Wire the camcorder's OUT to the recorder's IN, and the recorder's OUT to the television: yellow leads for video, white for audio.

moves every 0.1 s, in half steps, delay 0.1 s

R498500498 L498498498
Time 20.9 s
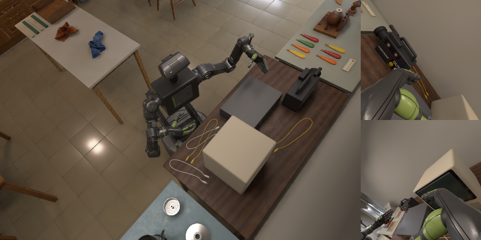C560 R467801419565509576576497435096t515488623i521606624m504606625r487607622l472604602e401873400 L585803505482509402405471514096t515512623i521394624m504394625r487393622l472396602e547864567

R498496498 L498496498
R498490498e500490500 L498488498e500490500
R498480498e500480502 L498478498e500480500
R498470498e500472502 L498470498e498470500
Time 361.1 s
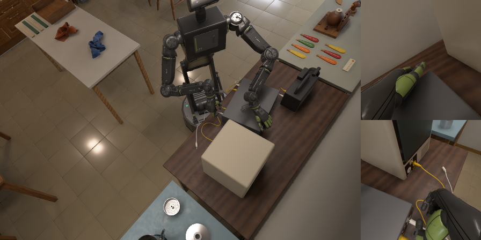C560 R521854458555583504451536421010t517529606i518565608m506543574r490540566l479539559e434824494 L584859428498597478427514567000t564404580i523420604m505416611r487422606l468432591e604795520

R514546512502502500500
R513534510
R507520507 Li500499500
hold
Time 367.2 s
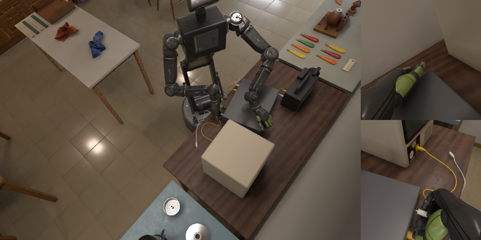C560 R528866460555583504449537423010t518529607i518566607m506542572r490541565l478539559e440828498 L584859428498597478427514566000t564404580i523420605m505416611r487422606l468433591e604795520

R493500507500496500500m500502508 Li500504499
R491498509500494500500m500503507r500499501 L487498504
R489498508500494500500 Li500503499l501501499
R491500509i500499500m500502504
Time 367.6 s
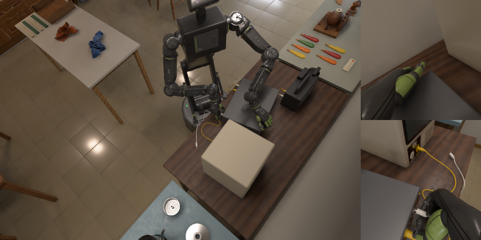C560 R526866460555583505452537421009t518530606i518565608m506544578r490540566l478539560e438828498 L584859428498597478427514566000t564404580i523421605m505416611r487422606l468433590e604795520

hold
R495502505502500500500m500501501 Ll500501500
R495502503 Li500502499l500501500
Rm500501499 Ll500501500
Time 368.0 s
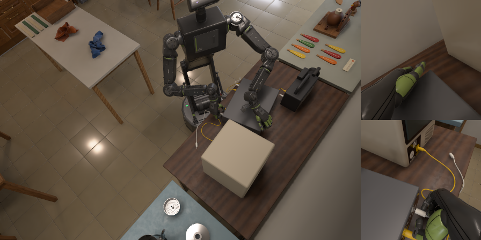C560 R526866461555583506452537421009t518530606i518564608m506545579r490540566l478539560e437828498 L584859428498597478427514566000t564404580i523421604m505416611r487422606l469432591e604795520

Ll501500500
R496500501502498502500 Li500502500l500499500
R494498499505494507500m499500499 Ll499500500
R494498497505492509500 Li500501500l499500500
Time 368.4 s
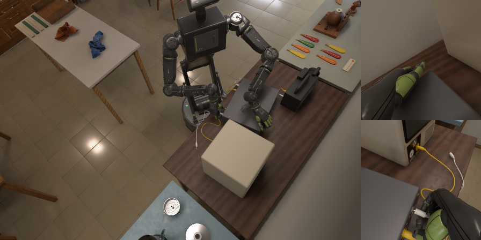C560 R525866461553585509453538420010t518530606i518564608m506545577r490540566l478539560e438827497 L583859428498597478427514566000t564404580i523420605m505416611r487422606l468431591e604795520

Rm500499498
hold
R498496502
Rt500505500i501495500m500499498 Li500501500
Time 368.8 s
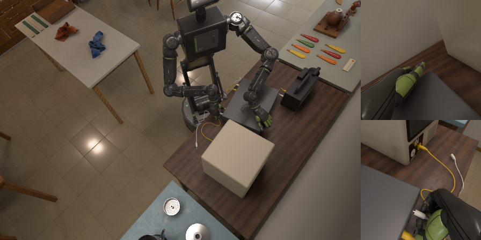C560 R525866461551586511454537420009t518530606i518564608m506544576r490540566l478539560e438827496 L583859429498597478427514567000t564404580i523420605m505416611r487422606l468431591e604795520

hold
Ri501495500 Ll501501500
Ri500495500
Rt500497500i500495500
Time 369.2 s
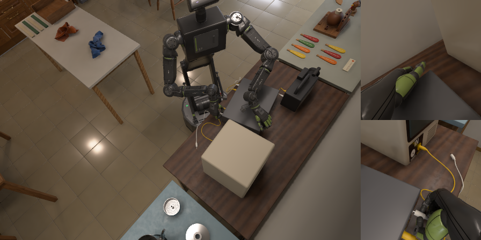C560 R525866461551586510453537420001t518534607i518558608m506543574r490540566l478539560e438827496 L583859429498597478427514567000t564404580i523420605m505416611r487422606l469432591e604795520

Rt500506496i501492495m500500499r500500499l500500499
Rt502518489i504483488m500500497r500500497l501500497 Ll500500501
Rt504527481i506477480m500500497 Li500501500
Rm500500497r500500497l501501497 Li500500501
Rt504527481i506476480m500500497r500500497l501500498 Li500500501
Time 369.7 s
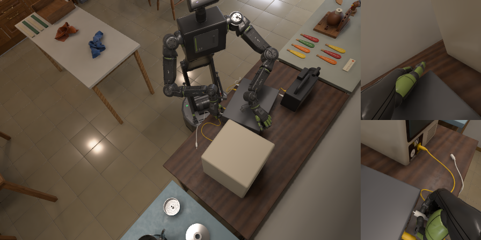C560 R525866461551586510453537420000t518535606i519557608m506543571r490540563l479539557e438827496 L583859429498597478427514567000t564404580i523420605m505416611r487422606l469431592e604795520

Rt503522486i505478484m500500497r500500497l500500498 Li500501500l500501499
Rt502518489i504481487m500500497r500500497l500500498 Li500500499
Rt501514492i503485490m500500497r500500497l500500498
R502498500m500500497l500501498
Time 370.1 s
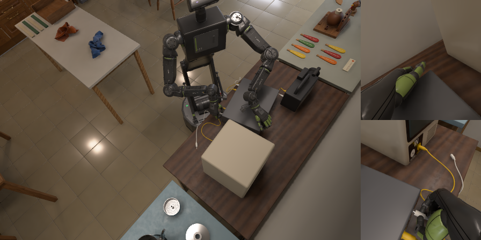C560 R525866461551586510453537420000t518536606i519557608m506543567r490540560l479540554e438827496 L583859429498597478427514567000t564404580i523420605m505416611r487422606l469432591e604795520

R507496497500504500500t502517490i504482488m500500497r500501497l500501498 L495498503
R513494496500506500500t503519487i504480485l500501498 L493498505i500501500
R517492492t504522485i505478483m500501498 L491498507l500501500
R520492491498504498500t505524483i506476480r499501499l500501499 L489498506
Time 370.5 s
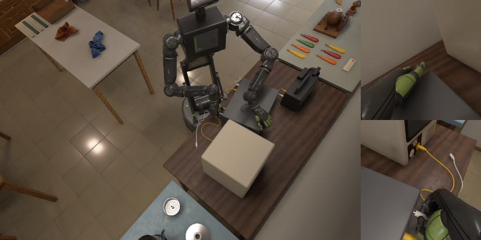C560 R525866460550586510451538422000t516536605i518557608m506544564r490541557l478541552e440827496 L583859429498597478427514567000t564404580i523418605m505416611r487422606l468430591e604795520

R522492489498506498500t507526481i507474477m500501499r499502499 L487500506
R522490491t507526481i507474478 L485500506i500504499
L485500506i500506499l500505498
Rr500501500
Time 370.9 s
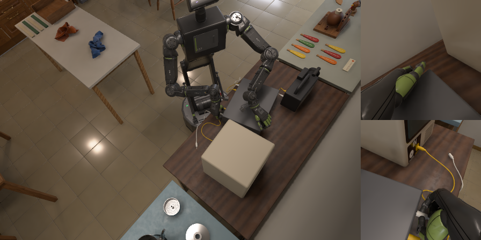C560 R527866459550586508448537423000t514537605i518557608m506545563r490542556l478542551e442827496 L583859429498597478427514567000t564404580i523416605m505416611r487422606l468428592e604795521

R512492498498500498500 Li500507499l501506498
Li500508498l501506498
Ll501507498
R508494499 L485500504i500509498
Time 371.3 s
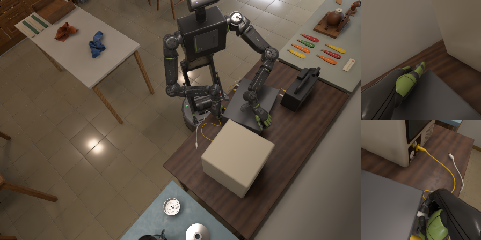C560 R527866459550586507448537423000t514537605i518557608m506545563r490543556l478542551e443827496 L583859429498597478427514567000t564404580i523416605m505416611r487422606l468429591e604795521

R501494504 L490500501l501507498
R499494506t504515491i504483490 L492498501i500509498
Rt500502499i500498499 L491498503
Rt500498500i500502500
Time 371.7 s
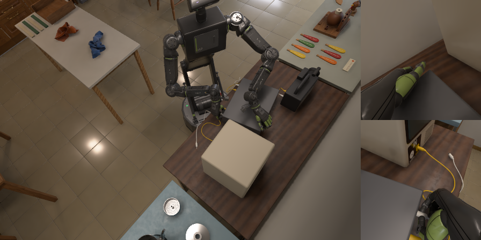C560 R527866459551586507448537423000t515537605i518557609m506545563r490543556l478542551e442827496 L584859429498598478427514567000t564404580i523421604m505416611r487422606l468433590e604795521

Rt500496500i500504500
R502498502t500492501i499507499m500499502r500499502l500499501 Li500504499
Rt502493502i499507499m500499506r500497503l501498503 Ll501502500
Rt502496500i499504499m500500507r500498506l501498505 Li501503500l501501500
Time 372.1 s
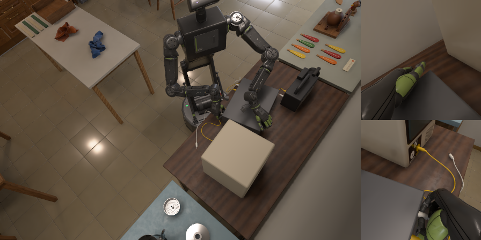C560 R527865459551586507448537423008t514531606i518563608m506544564r490542557l478541552e442827496 L584859428498597478427514567000t564404580i523422604m505416611r487422606l468434590e604795521

Rt502499500m500500506r500499504 Li501502500
R494490499i500499500m500500506r500500503 L496490499l500500499
R488474496t501500500r500500502l500500502 L509476491i500501500l500499500
R481458493494500499500r500500502e486486484 L516450490498502500500i499501500e512472498
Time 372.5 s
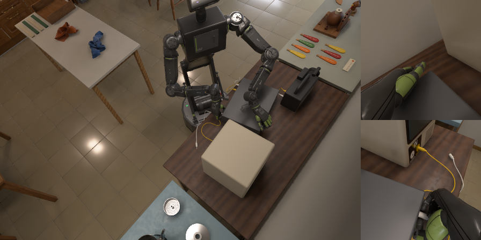C560 R527864459551586507448537423011t517529606i517566608m506544572r490540562l479539556e441827495 L584858428498598478427513567000t564404580i524423605m505416611r487422606l469434590e604794520

R471448494486502500500r500500502l500500502e476486486 L507422497494508501500i499498500l500498501e527460506
R468448497482504501500r500500502e475490494 L489418508487520504500i499497500l499499501
R471458502482504499500r500500502l500500502e478494497 L475434519478536509500l499499500
R481474503486502500500e482496499 L468454522476544513500
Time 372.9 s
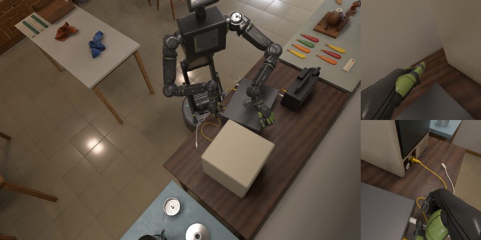C560 R521853457551586497447529420011t517529606i517565608m506544574r490540565l478539558e436825494 L583843428493596471435517574000t564404580i523421604m505416611r487422606l468432591e613787526

R491488503r500500501l501500501 L470466522478542513500
L475472517482534511500
L480480511488526510500
R498498500 L487486508493518507500
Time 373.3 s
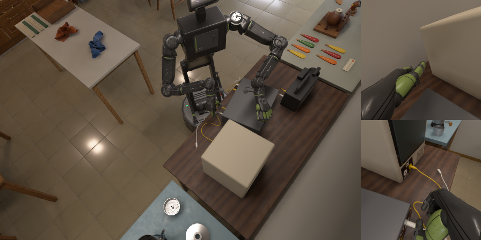C560 R519851458551586493446525419010t517529606i517565608m506544574r490540566l479539560e435824494 L577835431475589462456525587000t564404580i523420604m505416611r487422606l468432591e620786535

L493492505
hold
hold
hold
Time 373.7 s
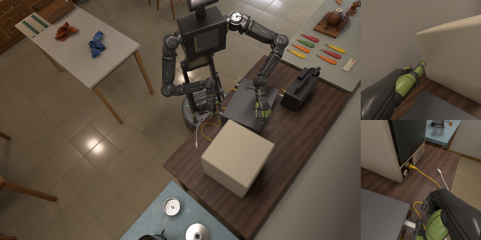C560 R519851457551586493446526419010t517529606i517565608m506544574r490540566l479539560e435824494 L575834432471588461461526588000t564404580i523420604m505416611r487422606l468432591e620786536

R480500485498510502500t500499500i500501500
R460504468495522503500
R444508455493530507500
R430510443491538509500e486494498
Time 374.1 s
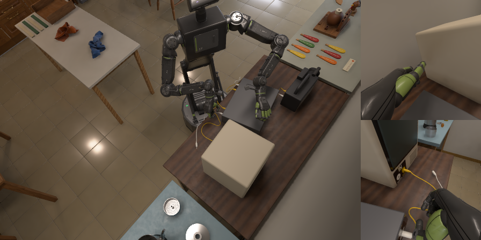C560 R512853450547587483435521427012t517528606i517566608m506544574r490540566l479539560e433824494 L575834432471588461461526588000t564404580i523420604m505416611r487422606l468432591e620786536

R419512433490544511500e487492494
R416510429490548511500e495492493
R414510427492548513500e501492490
R414512427492548515500e508490485
